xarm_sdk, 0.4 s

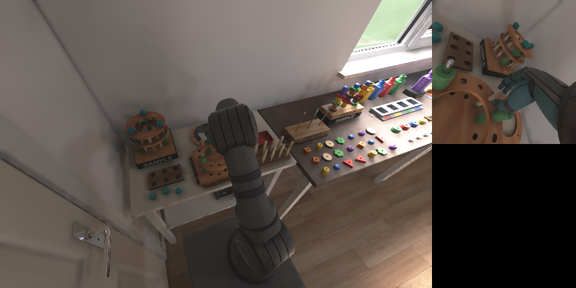R 536 6 135, 6 4 -100, 65 76 7, 22, tips 13 22 104, 20 57 105, 5 57 105. Base. Camera 13 132 744, 61 -22 -76, -34 -94 0
arm.set_servo_cartesian([536.1, 6.5, 135.0, 175.9, 1.1, 139.5])
arm.set_gripper_position(233)
arm.move_thumb(12.8, 22.0, 104.2)
arm.move_index(19.7, 56.8, 105.2)
arm.move_middle(5.1, 56.7, 104.9)
base.move(0.0, 0.0, 0.0)

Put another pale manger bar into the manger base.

arm.set_servo_cartesian([512.3, -48.5, 192.2, 176.5, 0.9, 140.0])
arm.set_gripper_position(249)
arm.move_thumb(13.0, 21.8, 104.2)
arm.move_index(19.7, 57.8, 105.2)
arm.move_middle(5.1, 57.7, 104.9)
base.move(0.1, -0.1, 0.0)
